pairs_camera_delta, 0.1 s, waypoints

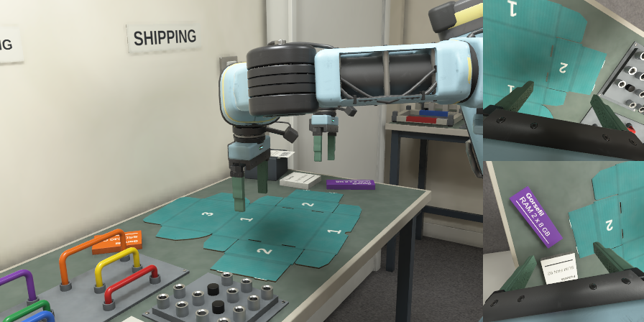R 246 -12 1455, -1 100 4, -47 3 -88, 110. L 22 74 1034, 4 97 26, -41 25 -88, 110. Base. Camera 1265, -4 -97 -26

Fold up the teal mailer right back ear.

R: position x=-40 y=-1 z=-31 rotation rx=+2.0 ry=+1.1 rz=+1.2 | L: position x=+0 y=+0 z=-1 | base forward=+0 left=+0 turn_left=+0.0
